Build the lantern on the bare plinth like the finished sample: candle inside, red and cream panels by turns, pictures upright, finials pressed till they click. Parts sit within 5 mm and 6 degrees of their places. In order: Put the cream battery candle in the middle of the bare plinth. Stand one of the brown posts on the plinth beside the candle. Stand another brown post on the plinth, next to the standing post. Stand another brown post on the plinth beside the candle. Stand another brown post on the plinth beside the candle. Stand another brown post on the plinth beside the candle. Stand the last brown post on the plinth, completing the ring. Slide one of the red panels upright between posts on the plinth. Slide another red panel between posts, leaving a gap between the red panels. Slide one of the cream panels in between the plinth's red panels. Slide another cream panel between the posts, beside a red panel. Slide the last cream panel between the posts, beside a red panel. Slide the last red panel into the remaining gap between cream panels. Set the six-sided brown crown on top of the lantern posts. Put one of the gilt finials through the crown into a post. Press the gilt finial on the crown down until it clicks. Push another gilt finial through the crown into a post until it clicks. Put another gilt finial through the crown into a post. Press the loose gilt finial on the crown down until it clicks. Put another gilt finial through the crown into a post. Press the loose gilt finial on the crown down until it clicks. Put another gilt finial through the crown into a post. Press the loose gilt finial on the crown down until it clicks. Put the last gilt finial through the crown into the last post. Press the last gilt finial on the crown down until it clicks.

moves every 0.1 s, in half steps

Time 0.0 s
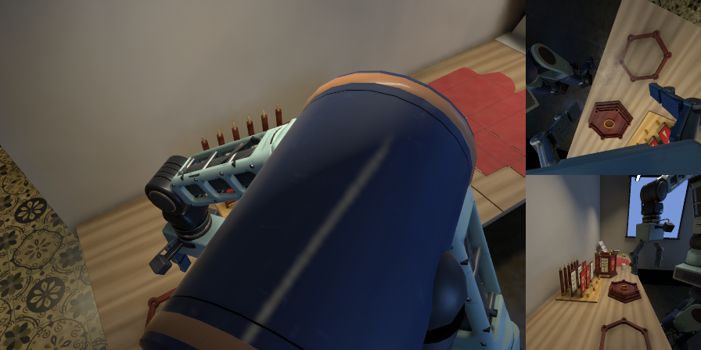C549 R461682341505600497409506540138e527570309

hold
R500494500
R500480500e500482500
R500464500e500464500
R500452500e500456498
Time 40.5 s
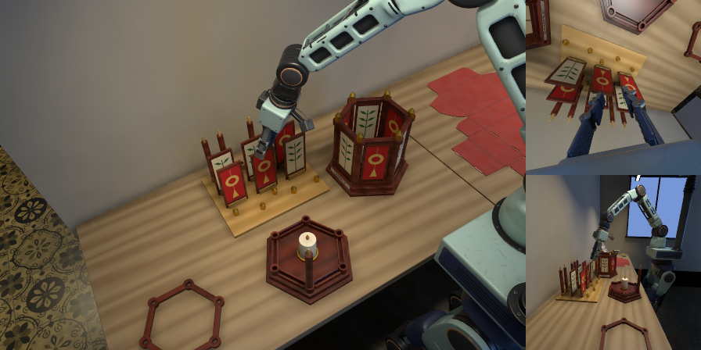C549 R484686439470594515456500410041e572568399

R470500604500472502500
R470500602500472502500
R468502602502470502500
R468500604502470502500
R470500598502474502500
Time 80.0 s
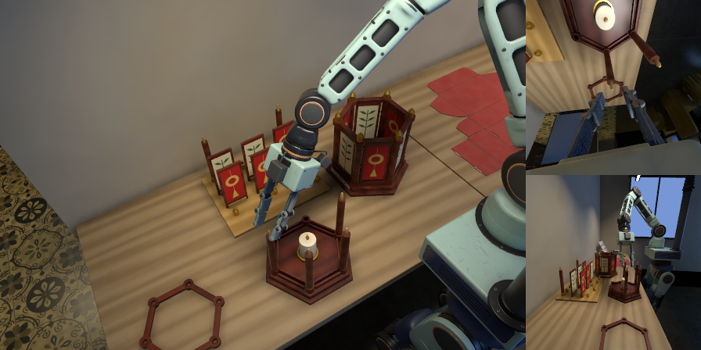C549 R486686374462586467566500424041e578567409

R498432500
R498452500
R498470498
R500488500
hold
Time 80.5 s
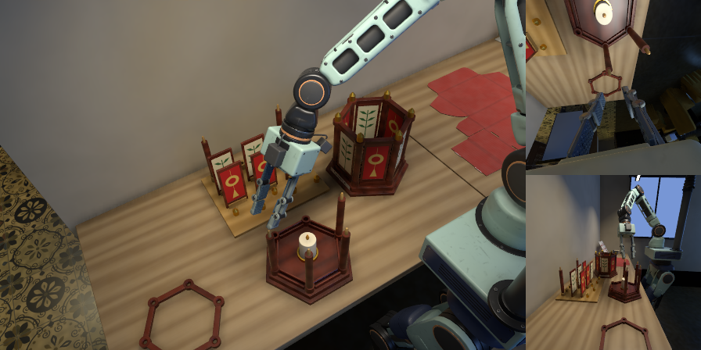C549 R486674374462586467566500425041e584563406

hold
hold
B500503500
B499509500
R498502498500500498500 B498516500
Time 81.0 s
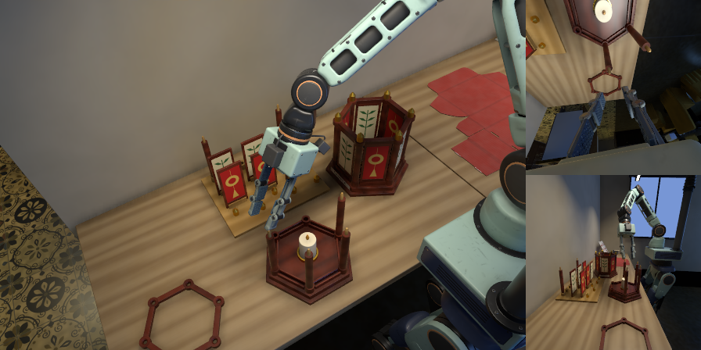C549 R484674373462586467566500425041e583563405

R498502498 B497523500
B496528500
B496531500
B496533500
B495533500
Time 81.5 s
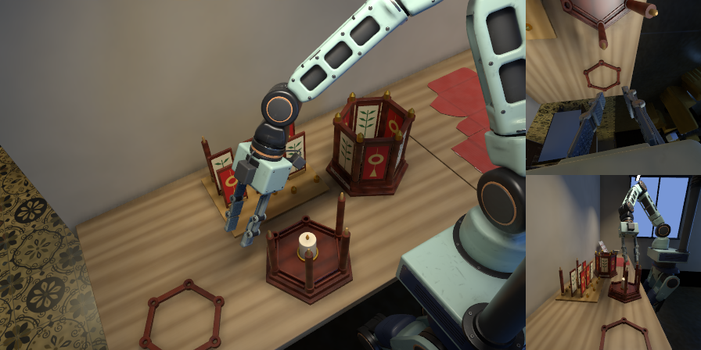C549 R472674364462587467566500425041e570563396

B495533500
B496530500
B497525500
B498521500
B498514500
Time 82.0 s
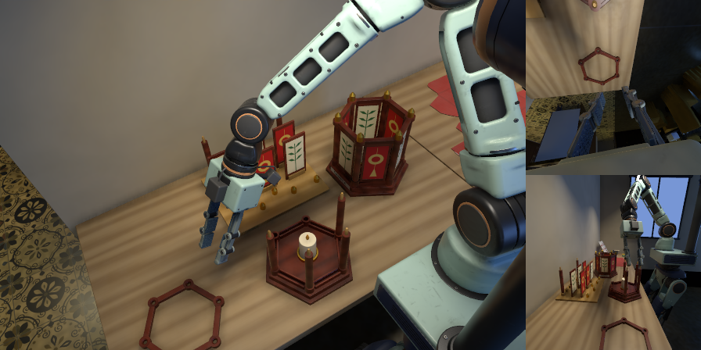C549 R459674355463587467566500425041e558563387

B499508500
hold
hold
hold
hold
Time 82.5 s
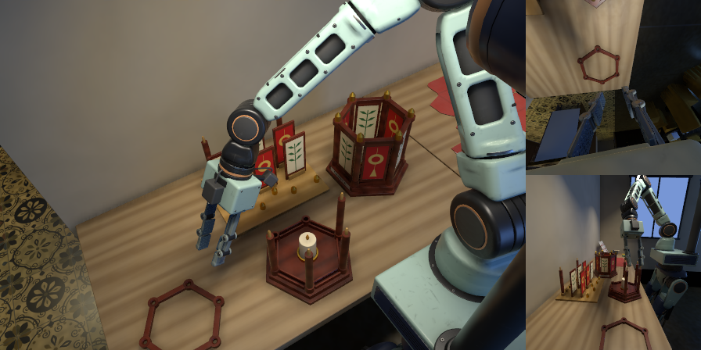C549 R458674354462587467566500425041e556563386

hold
R500488504
R498478512500502500500
R494486530500504500500
R490500552502506498500
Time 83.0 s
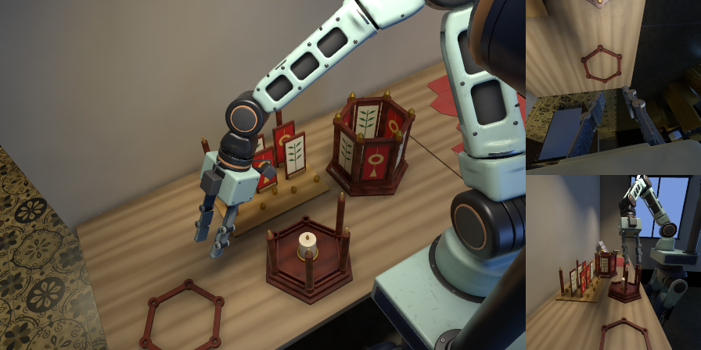C549 R457671359462587468564500423041e558562386

R486510578502508498500
R484514590500510500500
R482516600500512498500
R482516602502512498500
R482514600504512498500
